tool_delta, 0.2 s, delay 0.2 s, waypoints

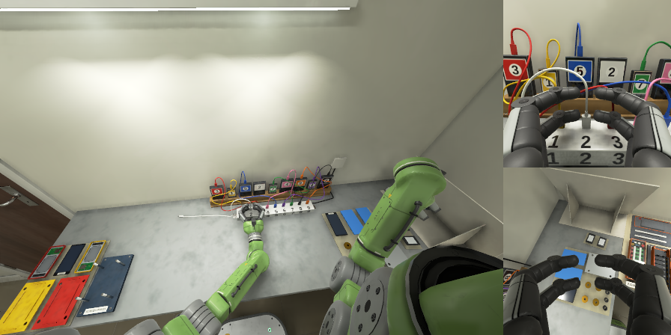R 531 480 327, 59 77 25, 40 -1 -92, 20, tips 18 -18 130, 18 18 130, -18 18 130, -18 -18 130. L -6 722 476, -12 -8 99, 99 0 12, 18, tips 19 17 131, 18 -17 130, -18 -17 130, -18 17 130. Base. Camera 804, 0 69 72, 100 0 0

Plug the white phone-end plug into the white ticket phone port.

R500501499500501499501i500501501m500500500r500500500 L507495468500500500499t500500500i500501500m500500500r500499500 B500500500
